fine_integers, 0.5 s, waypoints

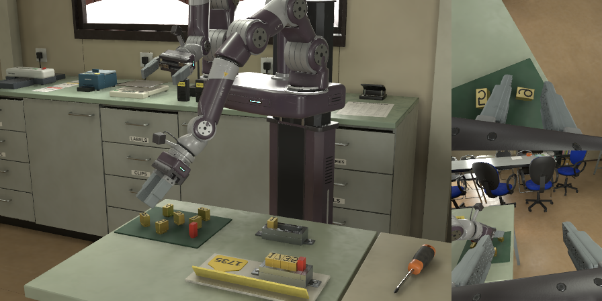R 390 -78 325, 91 30 -29, 35 -93 12, 94. L 619 153 68, 70 -15 -70, -22 -97 -1, 41. Base. Camera 1439 1326 578, -66 -71 -26, -73 68 -1
39034,-7802,32521,-23777,-5430,-17973,9400,61933,15260,6819,28127,-3236,11767,4107,0,0,0

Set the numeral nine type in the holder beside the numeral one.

39092,-7806,32495,-23830,-5489,-17948,9400,63569,14737,3540,28129,-3242,11762,4107,54,80,0
